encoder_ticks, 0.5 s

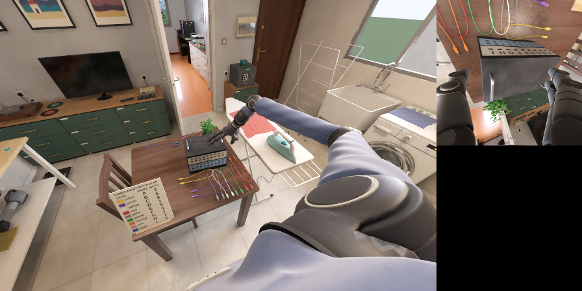R joints 32 65 -33 99 -68 -12 29, 770 -490 1022, 37 30 -88, 16 91 37, 152, tips 0 -92 176, 15 90 178, -15 90 178. Torso joints 911. Base. Camera 125 -54 1731, 61 -39 -69, -54 -84 0
2416,2784,1672,3175,1279,1917,2380,152,0,-92,176,15,90,178,-15,90,178,911,0,0,2048

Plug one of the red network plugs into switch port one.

2403,2776,1667,3164,1297,1911,2365,152,0,-92,176,15,90,178,-15,90,178,911,0,0,2048
